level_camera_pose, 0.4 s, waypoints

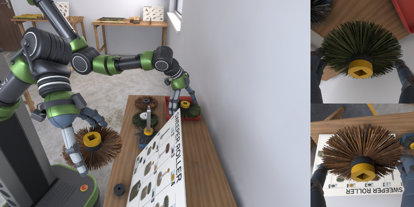R -144 328 322, 37 93 0, -2 0 100, 126, tips 0 -76 145, 12 75 146, -12 75 146. L 143 439 661, 24 93 -27, 74 1 67, 126, tips 0 73 145, 12 -77 145, -12 -76 145. Base. Camera 601, 2 54 84, 100 -3 0
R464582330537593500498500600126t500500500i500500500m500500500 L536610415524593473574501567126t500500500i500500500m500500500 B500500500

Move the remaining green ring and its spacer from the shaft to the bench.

R464582330537593500498500600119t500519506i500487504m500484505 L541634417523593470580500561117t500482505i500514505m500515505
